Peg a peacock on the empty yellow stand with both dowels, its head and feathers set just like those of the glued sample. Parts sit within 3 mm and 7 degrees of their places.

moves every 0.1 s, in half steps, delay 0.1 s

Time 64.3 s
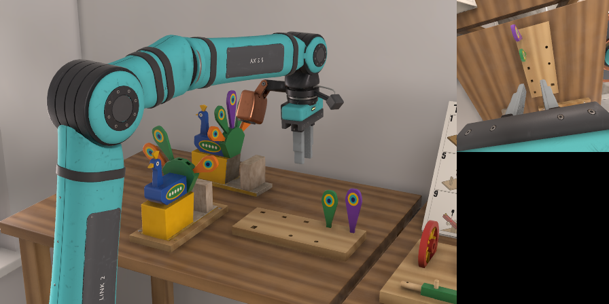C520 R543646634502600499450500414030

R557582484502500502500
R524584493
R502574498
R498558498
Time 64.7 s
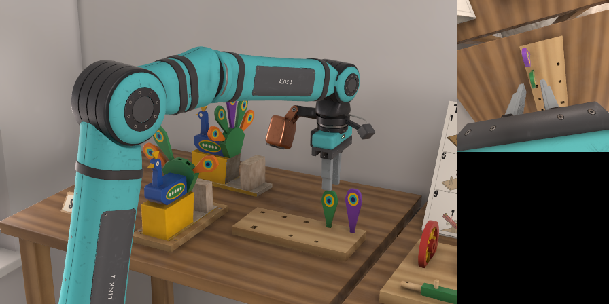C520 R553661632500600500449500414030

R498536498
hold
hold
hold
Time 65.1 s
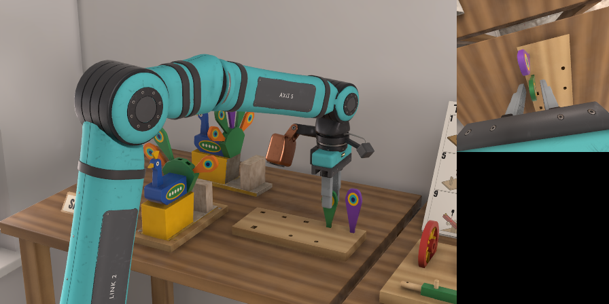C520 R553668632500600500449500414030

hold
hold
R496496500
R494496502
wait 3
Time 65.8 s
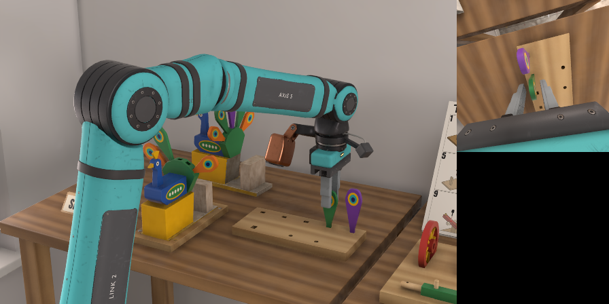C520 R553668632500600500449500414030

R498498498500500500470
hold
hold
hold
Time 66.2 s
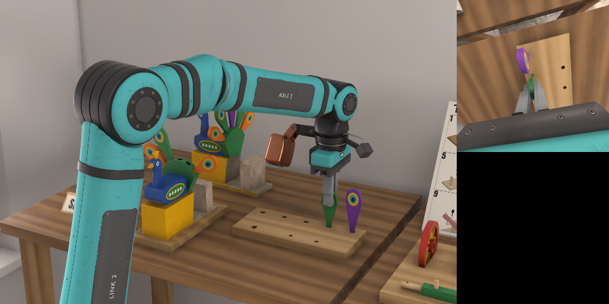C520 R553668632500600500449500414007

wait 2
R498480500
R498464498
R496444498
R488432496502500502500
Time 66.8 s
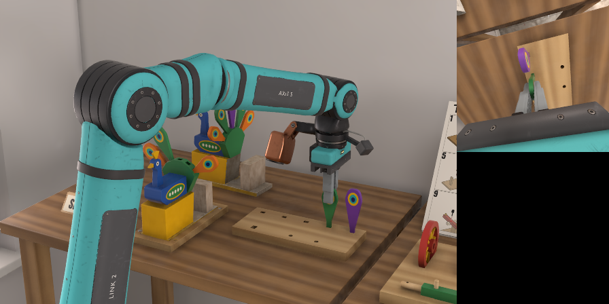C520 R553664632500600500449500414007

R468418491504500504500
R446408484506500508500
R423408475508500512500
R405416473509500516500
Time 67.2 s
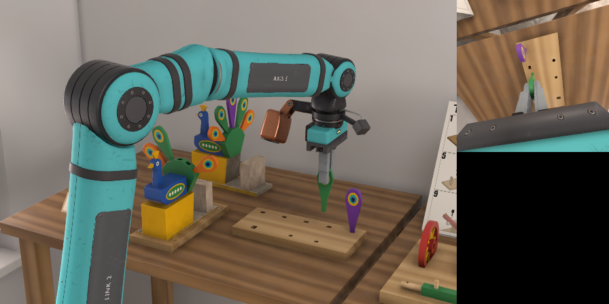C520 R547650630497600503449501414007

R395426473511500520500
R389430476511502520500
R386432484511502522500
R384430494513500522500
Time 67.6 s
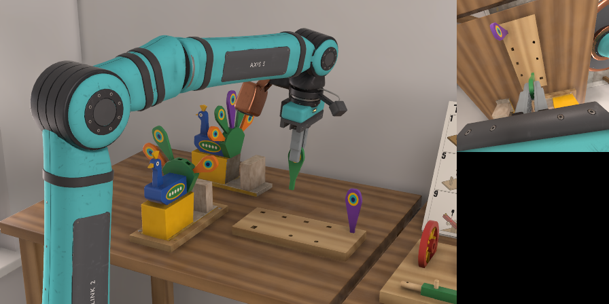C520 R528637626486599509449501414007

R386430508513500522500
R385430522513500522500
R387436536513502522500
R389444544513502522500
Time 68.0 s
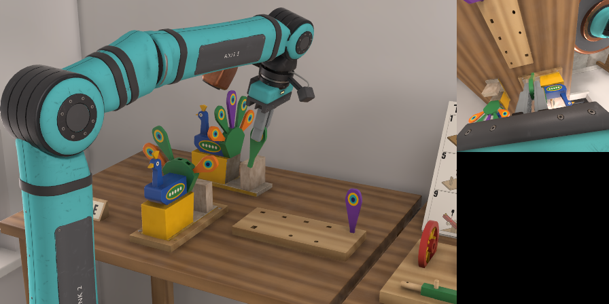C520 R508624627473595517448501414007

R390472550511500520500
R394502551511500518500
R417536541508500514500
R443554528
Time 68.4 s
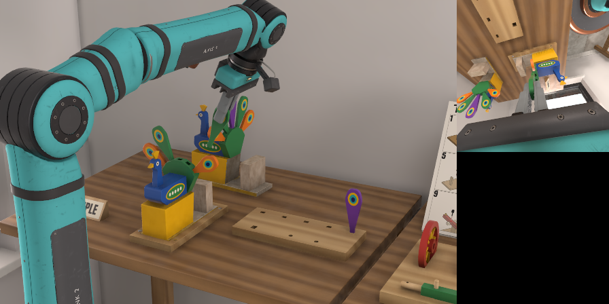C520 R489621636463590523448500415007

R467554517504500504500
R480542509
R490522504
hold
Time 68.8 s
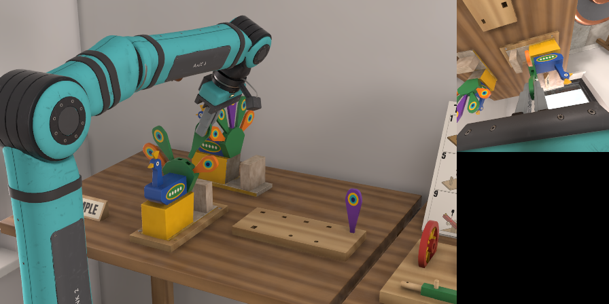C520 R483629639460588525448500415007

hold
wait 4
R500500498
hold
hold
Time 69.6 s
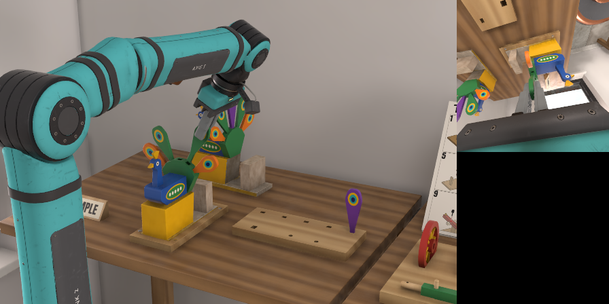C520 R483630640460588525448501415007

hold
R496502500498502500500
R494508502
R492514504
R490518504
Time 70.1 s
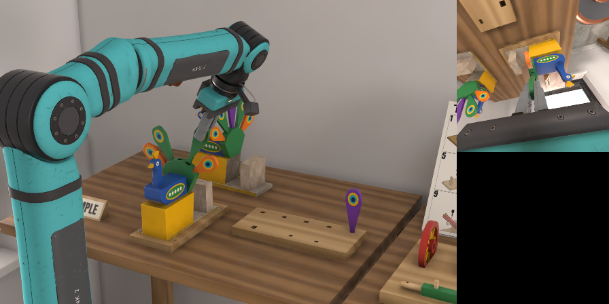C520 R482632640460589524447500415007

R486522506
R484526507
R488518506
hold
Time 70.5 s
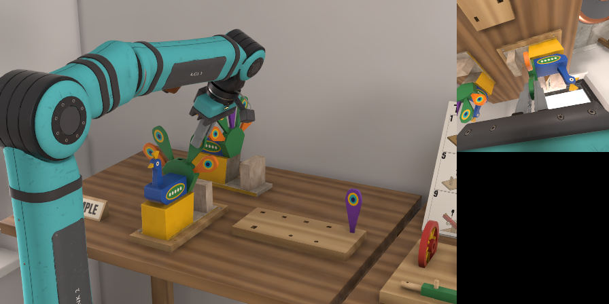C520 R480636641460589524447500415007

hold
R498500500500500500523
hold
hold
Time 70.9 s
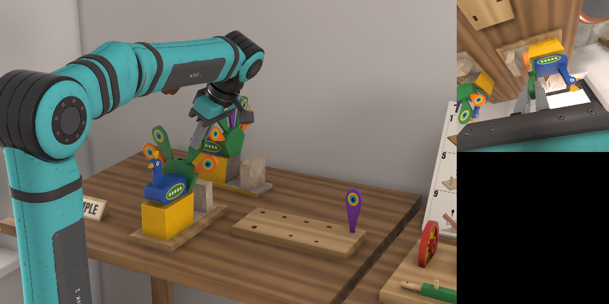C520 R480636642460588524447500415030

hold
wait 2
R506482494
R514464488
R525444483
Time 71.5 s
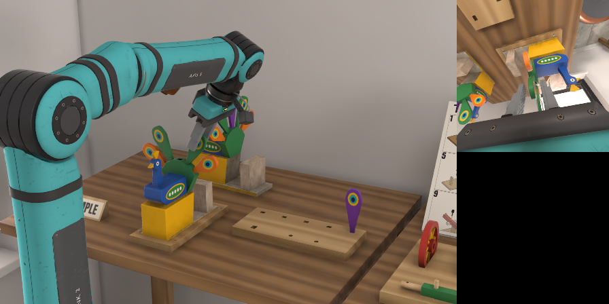C520 R481635641460589524447500415030

R537438479
R565456476496500494500
R597484475492500488500
R619508474489498482500
